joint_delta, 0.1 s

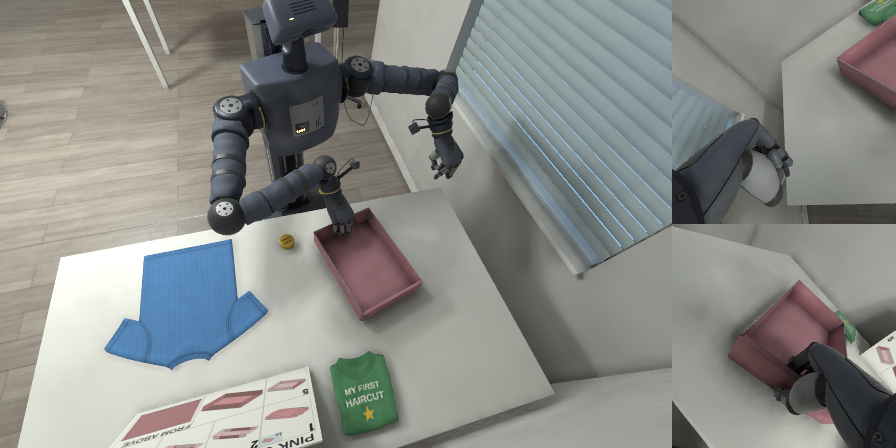R joints 83 31 -93 129 44 -94 98, 439 -52 805, 0 1 -100, 100 -1 0, 4, tips 15 38 123, 20 57 125, 4 58 125, -12 57 121, -28 55 109. L joints 75 65 -57 124 65 -88 54, 499 264 931, 0 0 -100, -100 -1 0, 0, tips 21 -44 80, 18 -46 124, 6 -43 75, -10 -40 66, -22 -38 60. Torso joints 550. Base. Camera 856 -403 1677, -42 32 -85, 54 84 5

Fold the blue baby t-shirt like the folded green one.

R499496500502500488514496t501518493i500484493m500496498r500499499l500498499 Lt500500500i500499501m500500500r500500500l500500500 B500500500
